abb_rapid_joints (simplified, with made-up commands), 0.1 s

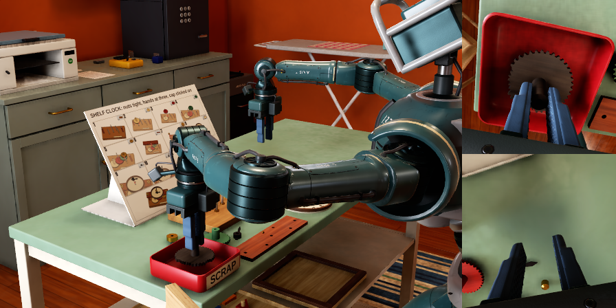R joints 102 42 -102 60 -81 91 -152, 580 -356 100, 0 -1 -100, -19 -98 1, 31. L joints 104 63 -102 108 96 -88 35, 435 303 69, 0 0 -100, -15 -99 0, 17. Torso joints 256. Base. Camera -147 1251 604, 44 -84 -30, -89 -46 0
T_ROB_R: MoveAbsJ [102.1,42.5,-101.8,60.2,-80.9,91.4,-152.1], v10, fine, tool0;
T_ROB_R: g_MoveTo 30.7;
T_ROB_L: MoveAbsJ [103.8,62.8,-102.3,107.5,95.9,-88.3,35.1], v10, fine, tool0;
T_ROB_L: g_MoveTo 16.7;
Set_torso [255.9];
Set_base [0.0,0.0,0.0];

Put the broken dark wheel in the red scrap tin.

T_ROB_L: MoveAbsJ [101.2,63.0,-103.1,107.8,93.7,-85.6,35.4], v150, fine, tool0;
T_ROB_L: g_MoveTo 0.0;
Set_base [-0.2,-0.1,0.0];
